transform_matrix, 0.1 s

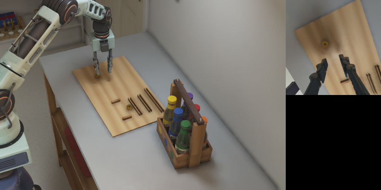R 516 352 92, 0 -1 -100, 99 -11 0, 40. Base. Camera 35 -1055 1309, 32 66 -68, 91 -41 3
matrix: 0.109 0.994 0.001 0.516 0.994 -0.109 -0.010 0.352 -0.010 0.003 -1.000 0.092; gripper: 0.040
base: 0.000 0.000 0.000

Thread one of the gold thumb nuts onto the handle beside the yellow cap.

matrix: 0.109 0.994 0.005 0.506 0.994 -0.109 -0.004 0.389 -0.003 0.006 -1.000 0.073
